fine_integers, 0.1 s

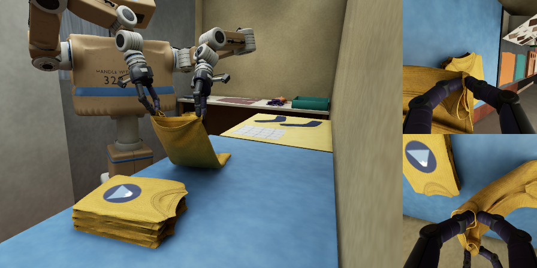R 383 3 1043, 43 17 -89, -65 74 -17, 0, tips 0 -1 144, 0 16 145. L 496 106 1049, 59 -42 -70, 46 -53 71, 0, tips 0 0 144, 0 -16 144. Base. Camera 1109 -222 1169, -85 47 -26, 48 88 2
38335,346,104275,-9818,24739,-67,32,0,-59,14420,0,1632,14515,49565,10579,104914,22243,9218,5417,0,0,18,14442,0,-1556,14442,0,0,0

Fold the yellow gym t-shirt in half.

39939,-1895,104343,-9815,24742,-87,0,0,985,13870,0,-153,13795,51508,8536,105138,22236,9200,5469,0,0,-2550,12579,0,2412,11994,-1,-6,-1
